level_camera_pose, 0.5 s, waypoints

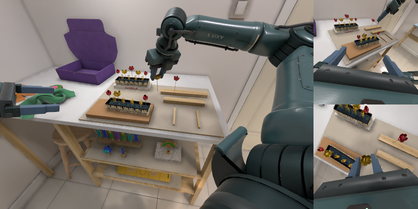R 1 215 481, -22 89 40, 87 -1 49, 30. L -317 211 312, 71 38 59, 63 0 -77, 110. Base. Head -35 37. Camera 1184, 0 60 80, 100 0 0
R500554370478589540587499549030 L421553328571538559563500423110 B500500500 E500500

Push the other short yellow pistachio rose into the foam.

R479555359478589541588500547028
